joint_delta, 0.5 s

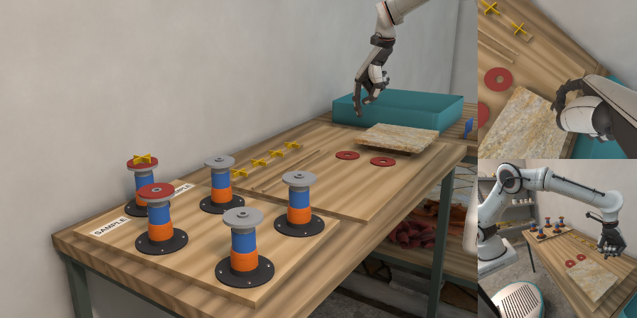R joints 49 43 66 -18 68 -54, 501 -527 972, -45 0 -89, 86 -28 -43, 0, tips 46 111 134, 41 156 172, 8 57 91, -14 54 84, -31 53 78. Torso joints 541. Base. Camera 151 1050 1355, 47 -81 -34, -87 -49 -4

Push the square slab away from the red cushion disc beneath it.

R501508539519439509500t500500500m500500500r500500500l500500500 B500500500
